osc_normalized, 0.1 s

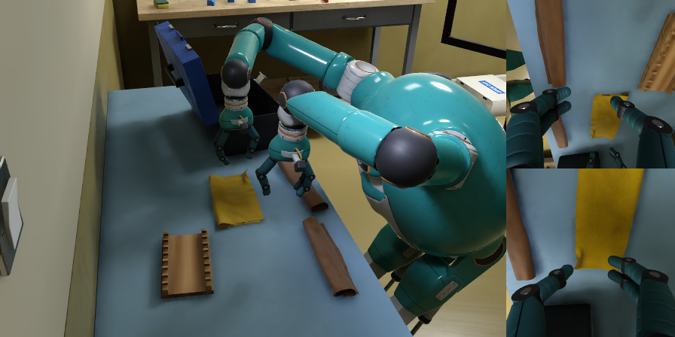R 467 -152 93, 0 0 -100, 99 13 0, 50, tips 0 -34 146, 12 33 147, -12 33 147. L 411 117 148, 7 -13 -99, 100 -1 7, 57, tips 0 38 146, 12 -37 147, -12 -36 147. Base. Camera 688 1076 788, -18 -84 -51, -98 21 0

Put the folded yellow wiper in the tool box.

[0.014, 0.021, -0.010, 0.000, -0.005, 0.115, 0.20, 0.000, 0.000, 0.000, 0.000, 0.000, 0.000, 0.000, 0.000, 0.000, -0.002, 0.014, 0.006, 0.005, 0.006, 0.001, 0.09, 0.000, 0.000, 0.000, 0.000, 0.000, 0.000, 0.000, 0.000, 0.000, 0.000, 0.000, 0.000]
